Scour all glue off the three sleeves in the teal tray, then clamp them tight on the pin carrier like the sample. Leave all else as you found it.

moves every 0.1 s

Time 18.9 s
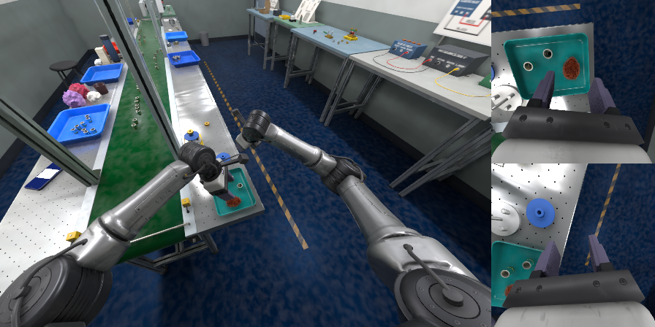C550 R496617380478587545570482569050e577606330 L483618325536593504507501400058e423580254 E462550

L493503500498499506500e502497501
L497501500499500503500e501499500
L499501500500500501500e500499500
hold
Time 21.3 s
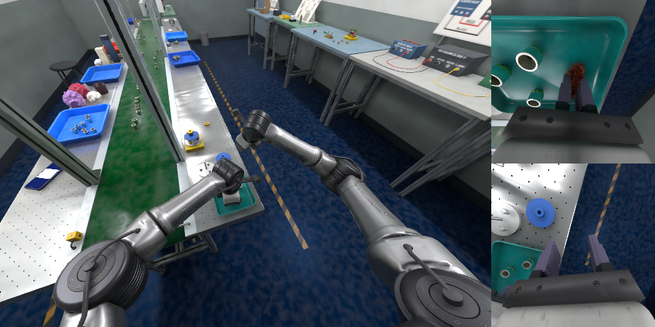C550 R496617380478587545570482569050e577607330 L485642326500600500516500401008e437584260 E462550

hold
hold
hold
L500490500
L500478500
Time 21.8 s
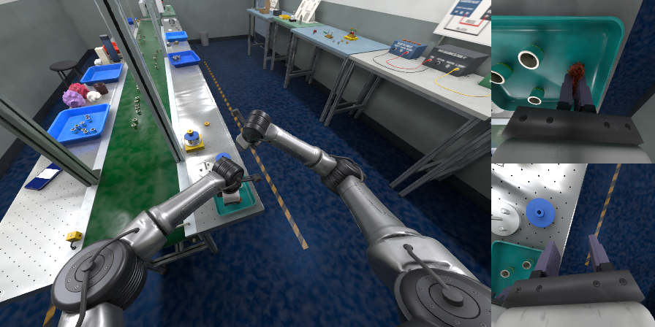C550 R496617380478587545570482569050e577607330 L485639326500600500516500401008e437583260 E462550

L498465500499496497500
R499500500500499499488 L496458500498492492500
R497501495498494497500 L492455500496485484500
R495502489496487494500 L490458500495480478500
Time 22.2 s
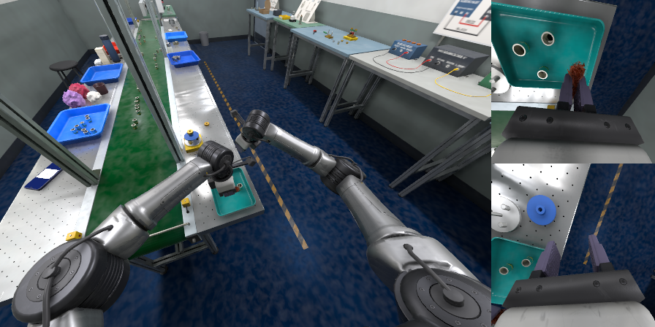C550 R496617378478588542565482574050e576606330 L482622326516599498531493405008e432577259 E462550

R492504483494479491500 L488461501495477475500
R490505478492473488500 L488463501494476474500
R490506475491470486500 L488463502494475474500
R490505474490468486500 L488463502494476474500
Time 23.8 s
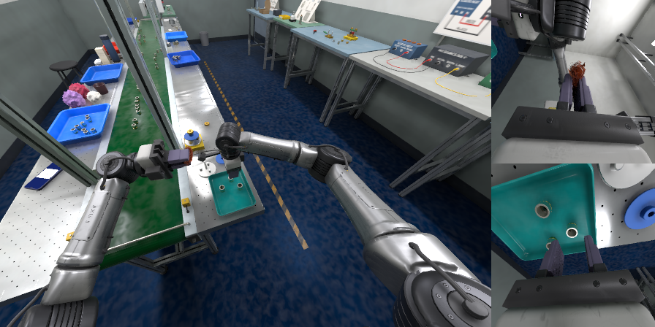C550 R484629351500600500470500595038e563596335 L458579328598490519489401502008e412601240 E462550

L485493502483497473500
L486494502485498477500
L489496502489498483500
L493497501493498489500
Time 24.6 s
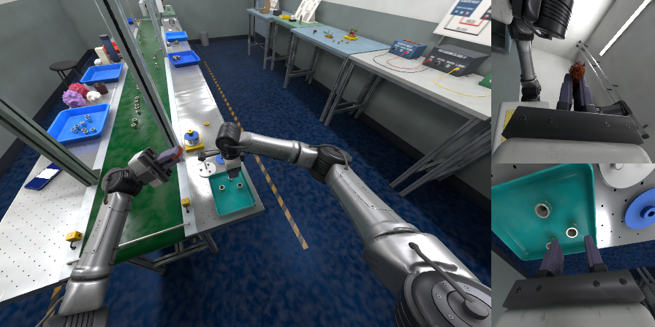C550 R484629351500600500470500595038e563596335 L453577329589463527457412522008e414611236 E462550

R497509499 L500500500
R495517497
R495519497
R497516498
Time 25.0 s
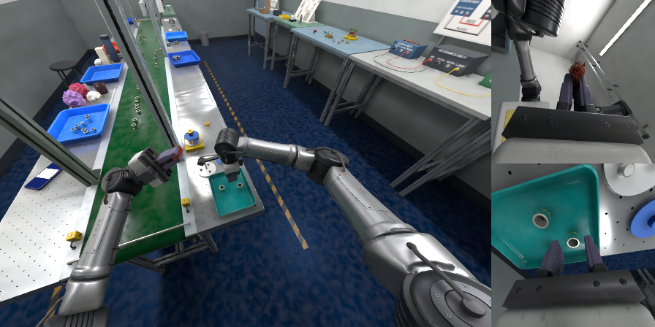C550 R483635351500600500470500595038e562598334 L453577329589463527457412522008e414611236 E462550

R499513500
R501511500
R500506500
R500502500
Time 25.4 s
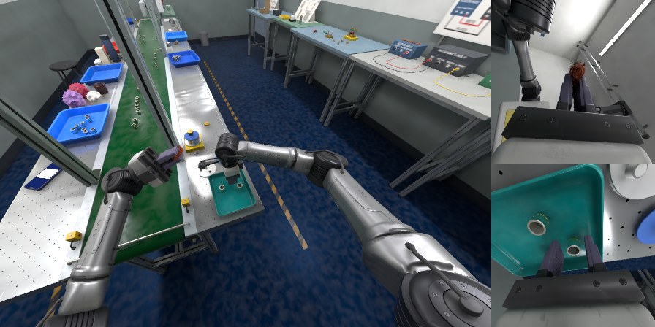C550 R483639350500600500470500595038e562600334 L453577329589463527457412522008e414611236 E462550

hold
R500500501500500500462
hold
hold
hold
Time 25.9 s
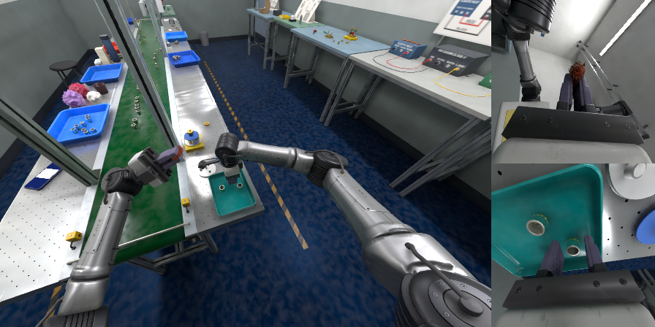C550 R483639351500600500470500595038e562600334 L453577329589463527457412522008e414611236 E462550

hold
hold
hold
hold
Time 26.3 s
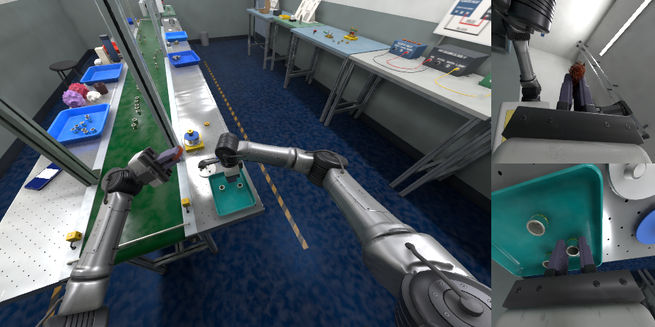C550 R483639351500600500470500595021e562600334 L453577329589463527457412522008e414611236 E462550

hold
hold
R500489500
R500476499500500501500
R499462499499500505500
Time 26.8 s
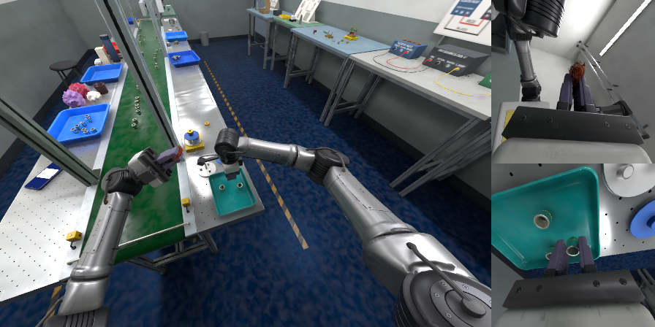C550 R482632350499600500470500595021e562598334 L453577329589463527457412522008e414611236 E462550

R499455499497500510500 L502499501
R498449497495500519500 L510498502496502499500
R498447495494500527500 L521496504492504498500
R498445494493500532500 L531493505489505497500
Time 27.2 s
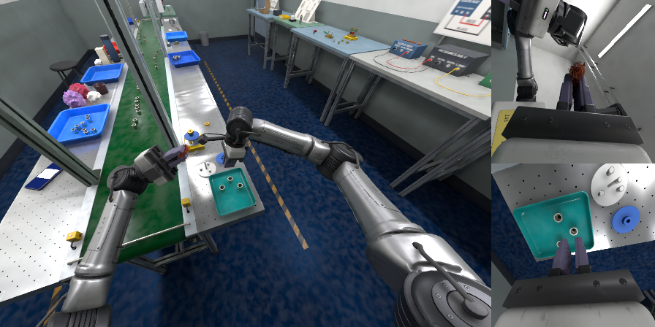C550 R481610349469595494471497596006e570594335 L458575330589464527456415530008e415610237 E462550

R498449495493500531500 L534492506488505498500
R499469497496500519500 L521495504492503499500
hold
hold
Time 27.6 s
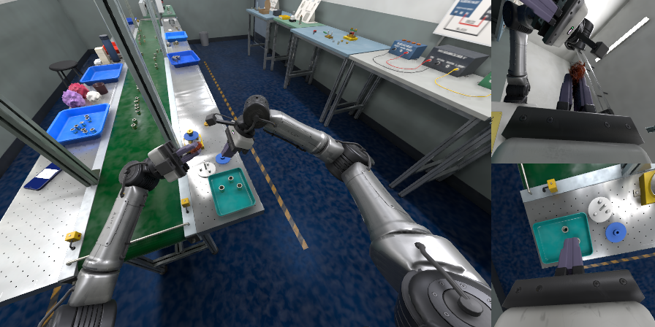C550 R481600348448585489472495596000e577594334 L466574331590465527456419539008e417609240 E462550

R498501499 L498500499
hold
hold
R504511503501500497538
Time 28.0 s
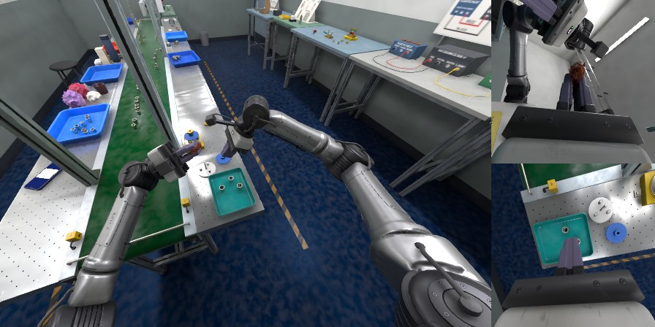C550 R481600348448585489472495596000e577594334 L465574331590465527456419539008e417609239 E462550

R506524505502500492500
R509539506503500485500
R509547507504500480500
R506548505505500475500
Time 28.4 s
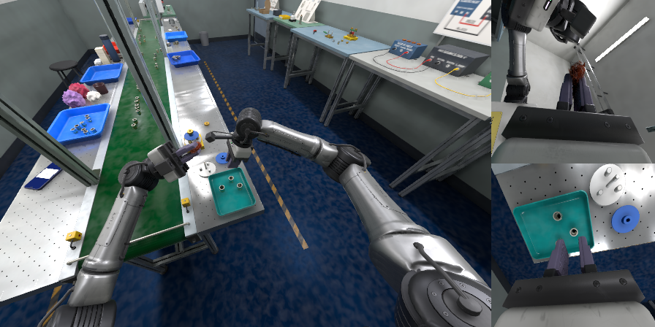C550 R485617351469595493471497596026e576596334 L465574331590465527456419539008e417609239 E462550

R502542502506500472500
R499531500505500477500
R499520499504500484500
R500510500502500491500
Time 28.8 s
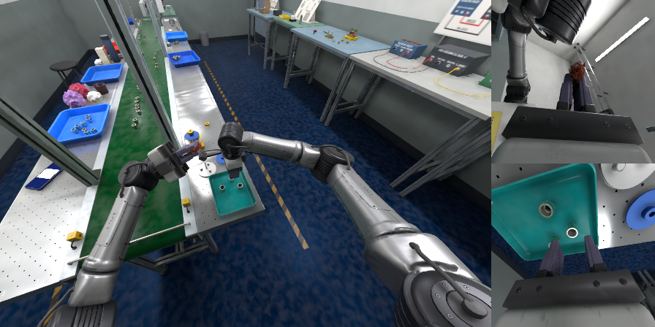C550 R485629350499600500470500595038e565596335 L465574331590465527456419539008e417609240 E462550

hold
hold
hold
hold
hold
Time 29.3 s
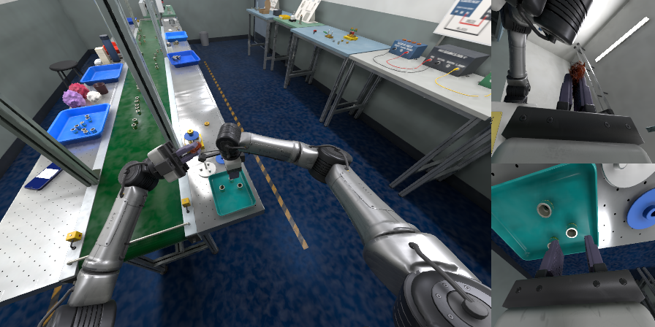C550 R485629351500600500470500595038e564596335 L465574331590465527456419539008e417609240 E462550

R497509498
R495517496
R495519496
R498515499
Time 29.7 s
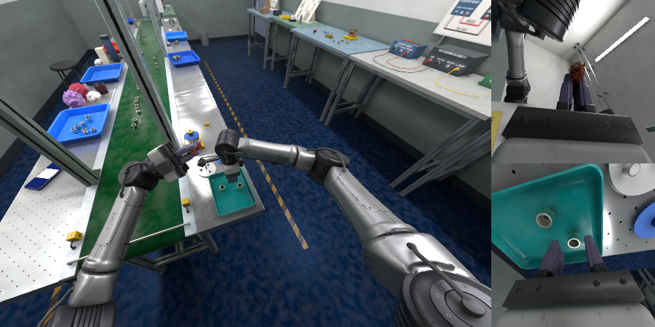C550 R483635350500600499470500595038e563599334 L465574331590465527457419539008e417609240 E462550

R500512500
R500510500
R500506500
hold
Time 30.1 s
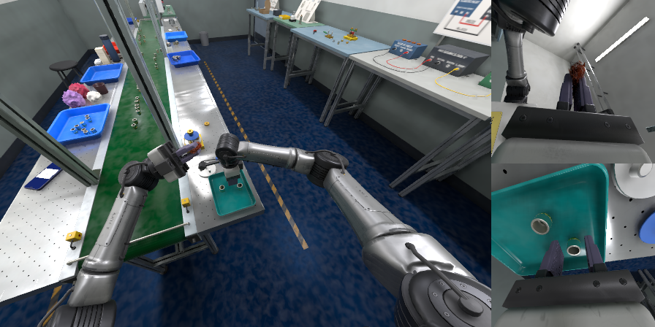C550 R483639350500600499470501595038e563600334 L465574331590465527456419539008e417609240 E462550

R500500500
R500500500501500500462
hold
hold
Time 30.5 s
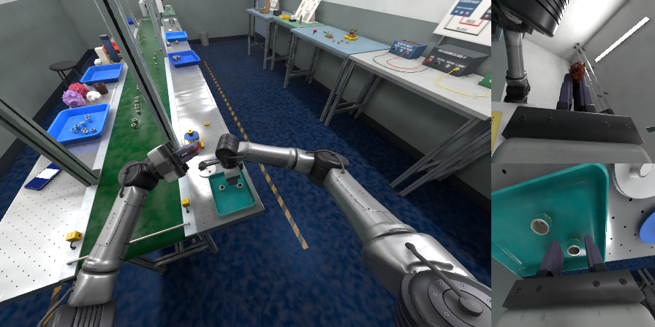C550 R483639349500600500470500595038e563600333 L465574331590465527456419539008e417609239 E462550

hold
hold
hold
hold
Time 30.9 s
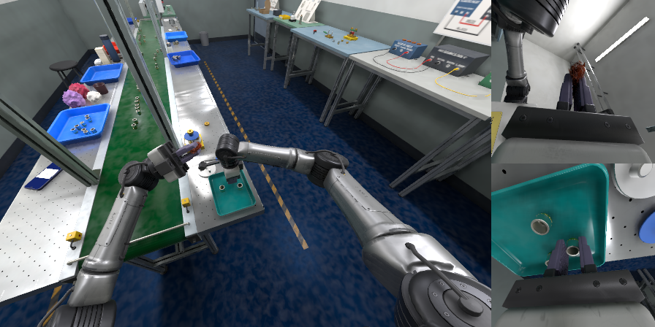C550 R483639349500600500470500595021e563600334 L465574331590465527456419539008e417609239 E462550

hold
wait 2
R500489500
R500477500499500501500
R499463500499500504500
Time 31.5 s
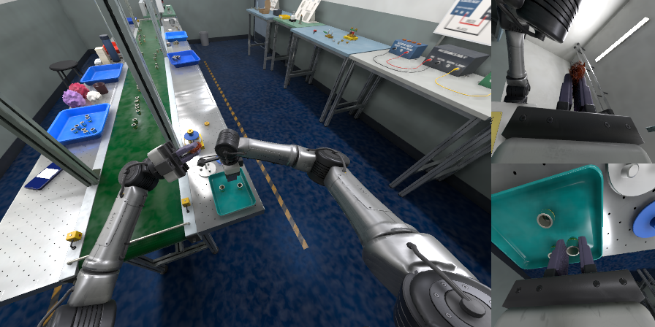C550 R483632349499600500470500595021e563599334 L465574331590465527456419539008e417609240 E462550

R500456500498500509500 L500498501
R499449499496500516500 L502491500
R500447497495500523500 L503482500
R499445496494500526500 L505474501
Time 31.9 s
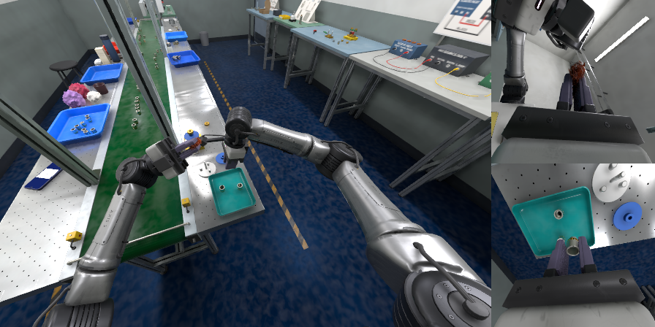C550 R483611349473596495471497596021e569593336 L466569331590465527457419539008e416607240 E462550

R499445496494500528500 L508470502
R499445497493500528500 L512475502
R500445497493500528500 L513485502
R500444496494500528500 L510494502
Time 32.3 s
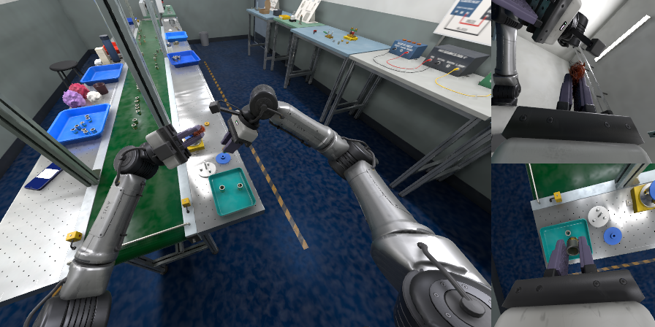C550 R482587347438577487472494596021e579592335 L471560332590465527457419539008e417602243 E462550

R498444496494500528500 L504498501
R490449495494500528500
R482456495494500527500
R477471494495500521500
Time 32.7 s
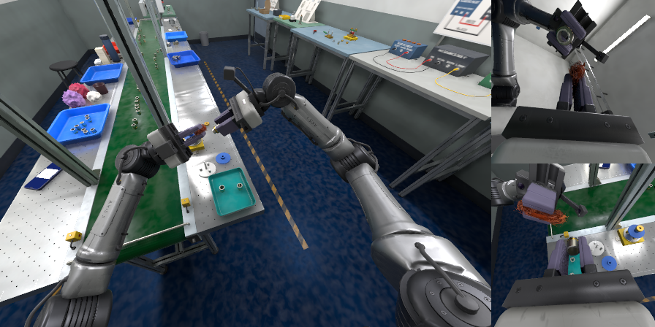C550 R478567345413547482475491597021e581594334 L471560332590465527456419539008e417602243 E462550

R478485495497500513500
R486495497498500506500
hold
R499500501500500501500
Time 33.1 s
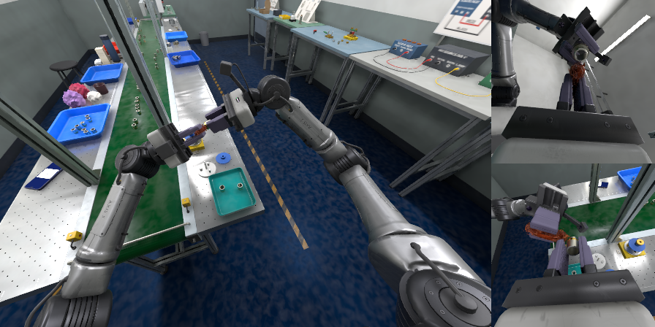C550 R473565344410539481476492597021e577596334 L471560332590465527456419539008e417602243 E462550

hold
hold
hold
hold
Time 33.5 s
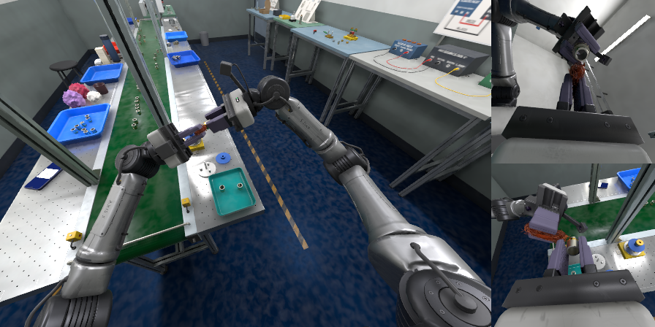C550 R473565344410539481476491597021e577596334 L471560332590465527456419539008e417602243 E462550

L502501504500501500500
R499500499 L503502508
L503503511
R500500500497502499500 L502504510502499500500
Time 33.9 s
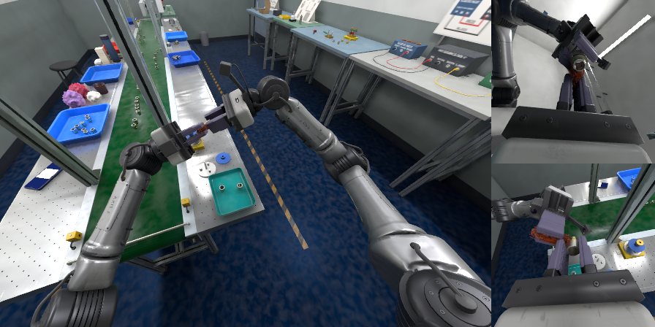C550 R473565344410539481476492597021e576597334 L472561335590465526457419539008e419601246 E462550

R500500500478510495500 L503505506510495502500
R499500499458518491500 L504507502518492504500
R499500498447522489500 L505508500523490505500
R499500498445523488500e502499500 L505508500524489505500
